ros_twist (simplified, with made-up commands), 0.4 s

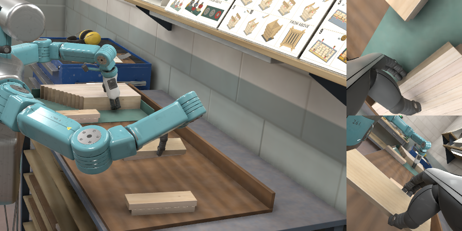R 492 -332 135, -3 26 -96, 4 96 26, 51, tips 15 12 125, 20 78 126, 4 78 125. L 582 356 65, 22 77 -61, -26 64 72, 63, tips 15 -8 125, 21 -86 125, 4 -86 125. Base. Camera -123 -1660 696, 42 85 -31, 90 -42 10

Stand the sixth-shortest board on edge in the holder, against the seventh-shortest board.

right_twist: {linear: {x: 0.010, y: 0.112, z: 0.023}, angular: {x: 0.18, y: 0.01, z: 0.09}}
right_gripper: {position: 0.037}
right_thumb: {thumb_x: 0.000, thumb_y: 0.000, thumb_z: 0.000}
right_index: {index_x: 0.000, index_y: 0.000, index_z: 0.000}
right_middle: {middle_x: 0.000, middle_y: 0.000, middle_z: 0.000}
left_twist: {linear: {x: -0.048, y: -0.061, z: 0.075}, angular: {x: -0.33, y: -0.07, z: -0.02}}
left_gripper: {position: 0.050}
left_thumb: {thumb_x: 0.000, thumb_y: -0.024, thumb_z: 0.000}
left_index: {index_x: 0.000, index_y: 0.020, index_z: 0.002}
left_middle: {middle_x: -0.003, middle_y: 0.010, middle_z: 0.000}
cmd_vel: {linear: {x: 0.000, y: 0.000}, angular: {z: 0.000}}
